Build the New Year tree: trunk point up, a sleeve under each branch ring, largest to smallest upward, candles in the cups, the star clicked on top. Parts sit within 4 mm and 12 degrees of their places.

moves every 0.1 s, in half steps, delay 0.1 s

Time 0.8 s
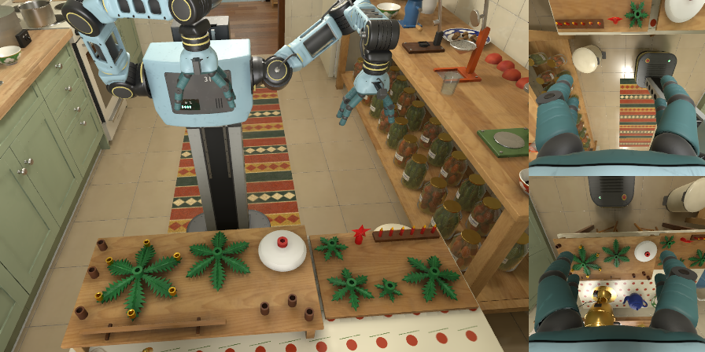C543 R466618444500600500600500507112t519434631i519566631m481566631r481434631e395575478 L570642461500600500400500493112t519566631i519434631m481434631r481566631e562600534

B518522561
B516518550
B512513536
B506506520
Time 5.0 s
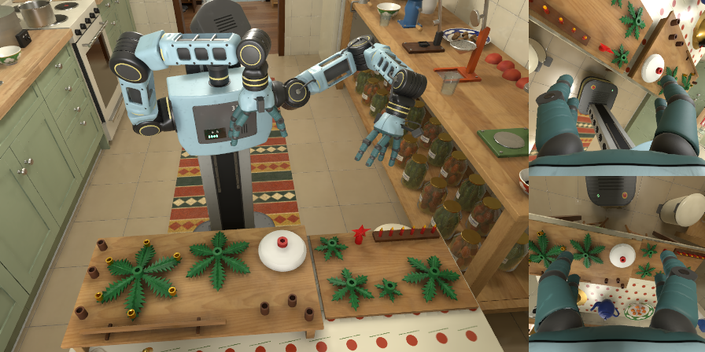C543 R494640440500600500597500525112t519434631i519566631m481566631r481434631e420597459 L575672446464584460437446444112t519566631i519434631m481434631r481566631e581634544

L375452346489420640500e539598439
L377434351507424659500
L382418358523434675500
L395414369540446687500
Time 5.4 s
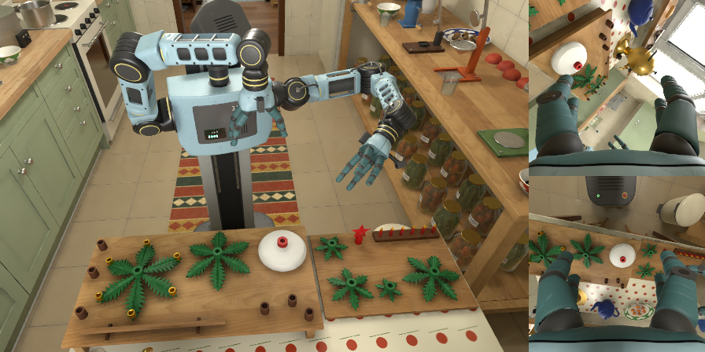C543 R494640440500600500597500525112t519434631i519566631m481566631r481434631e420597459 L553663418436536432528429436112t519566631i519434631m481434631r481566631e588652533

L406418378553458698500
L417428388565472703500
L430448393576484710500
L449476395588490716500
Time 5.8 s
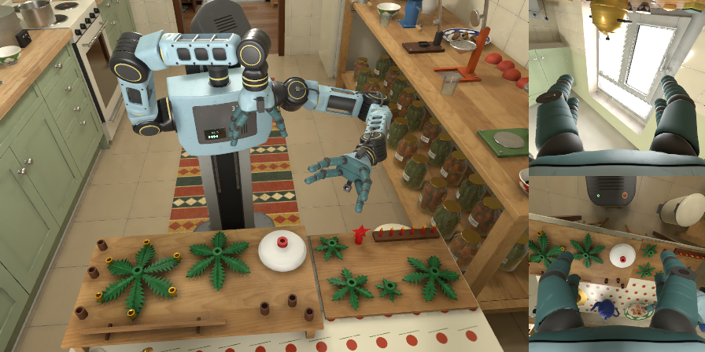C543 R494640440500600500597500525112t519434631i519566631m481566631r481434631e420597459 L537648396444484418577528442112t519566631i519434631m481434631r481566631e589669515

L467518395600490719500e452568388
L479564402608488707500e449552400
L481600421609484681500e452538417
L472620450607484650500e460522433
